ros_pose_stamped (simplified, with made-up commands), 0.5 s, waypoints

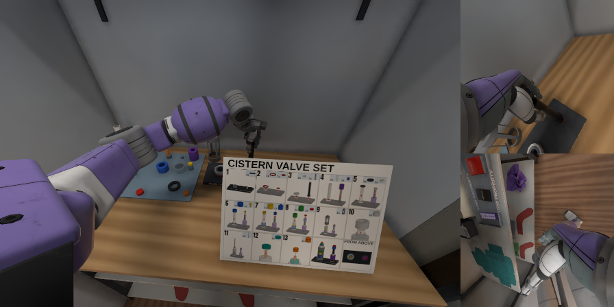R 140 -107 677, 11 99 -12, 17 -14 -97, 96, tips 15 -12 123, 21 106 124, 4 106 125, -13 107 122. L 611 265 987, 0 1 -100, -100 -7 0, 26, tips 15 -26 124, 24 -68 125, 6 -67 125, -10 -40 64. Base. Head 35 37. Camera 153 50 1338, 65 45 -61, 57 -82 0
right_pose: {position: {x: 0.1399, y: -0.1072, z: 0.6766}, orientation: {x: -0.749, y: -0.029, z: -0.098, w: 0.654}}
right_gripper: {position: 0.0960}
right_thumb: {thumb_x: 0.0150, thumb_y: -0.0121, thumb_z: 0.1231}
right_index: {index_x: 0.0211, index_y: 0.1057, index_z: 0.1242}
right_middle: {middle_x: 0.0040, middle_y: 0.1064, middle_z: 0.1253}
right_ring: {ring_x: -0.0125, ring_y: 0.1067, ring_z: 0.1216}
left_pose: {position: {x: 0.6108, y: 0.2655, z: 0.9873}, orientation: {x: -0.731, y: 0.682, z: 0.002, w: 0.002}}
left_gripper: {position: 0.0263}
left_thumb: {thumb_x: 0.0155, thumb_y: -0.0260, thumb_z: 0.1245}
left_index: {index_x: 0.0237, index_y: -0.0676, index_z: 0.1251}
left_middle: {middle_x: 0.0059, middle_y: -0.0670, middle_z: 0.1252}
left_ring: {ring_x: -0.0100, ring_y: -0.0397, ring_z: 0.0637}
base: {forward: 0.0000, left: 0.0000, turn_left: 0.000}
head: {pan: 0.610, tilt: 0.653}

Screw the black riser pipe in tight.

right_pose: {position: {x: 0.1401, y: -0.1072, z: 0.6766}, orientation: {x: -0.749, y: -0.030, z: -0.098, w: 0.654}}
right_thumb: {thumb_x: 0.0149, thumb_y: -0.0120, thumb_z: 0.1231}
right_index: {index_x: 0.0211, index_y: 0.1056, index_z: 0.1243}
right_middle: {middle_x: 0.0039, middle_y: 0.1063, middle_z: 0.1253}
right_ring: {ring_x: -0.0126, ring_y: 0.1067, ring_z: 0.1216}
left_pose: {position: {x: 0.6118, y: 0.2650, z: 0.9884}, orientation: {x: -0.917, y: 0.400, z: 0.000, w: 0.001}}
left_thumb: {thumb_x: 0.0156, thumb_y: -0.0256, thumb_z: 0.1245}
left_index: {index_x: 0.0236, index_y: -0.0680, index_z: 0.1251}
left_middle: {middle_x: 0.0059, middle_y: -0.0663, middle_z: 0.1251}
left_ring: {ring_x: -0.0100, ring_y: -0.0402, ring_z: 0.0663}
base: {forward: -0.0002, left: -0.0001, turn_left: 0.000}
